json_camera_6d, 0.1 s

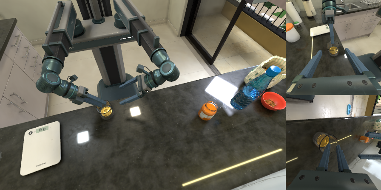R -203 43 681, 64 38 67, 76 -43 -49, 20. L -94 -3 639, -84 38 40, -10 -82 56, 80. Camera 704, -1 -56 -83
{"right": {"position": [-0.203, 0.043, 0.681], "rotation": [-0.100, -0.821, 0.562, 0.764, -0.426, -0.485], "gripper": 0.020}, "left": {"position": [-0.094, -0.003, 0.639], "rotation": [-0.537, -0.433, -0.724, -0.100, -0.820, 0.564], "gripper": 0.080}}

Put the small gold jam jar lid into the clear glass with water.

{"right": {"position": [-0.218, 0.031, 0.658], "rotation": [-0.100, -0.820, 0.563, 0.653, -0.481, -0.585], "gripper": 0.020}, "left": {"position": [-0.094, -0.003, 0.639], "rotation": [-0.537, -0.433, -0.724, -0.100, -0.820, 0.564], "gripper": 0.080}}
